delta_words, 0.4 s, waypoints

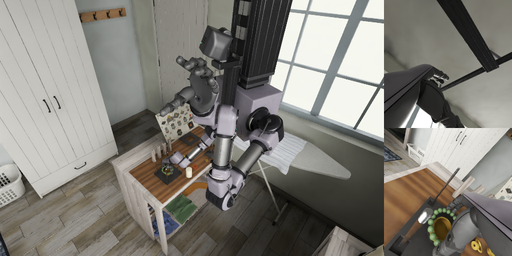R -188 1255 1112, 0 100 0, -72 0 69, 86, tips 15 -3 125, 25 98 126, 5 98 125, -12 42 56, -28 39 51. L -35 195 384, -56 -25 -79, -40 92 -1, 96, tips 15 12 123, 26 -105 124, 5 -106 125, -16 -106 122, -40 -102 103. Base. Camera 1322, 0 61 79, 100 0 0

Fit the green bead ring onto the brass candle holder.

R right 2 down 18 near 2 tipright 1 close 15t500514501i500494501m500493500r500500500l500500501 B500500500
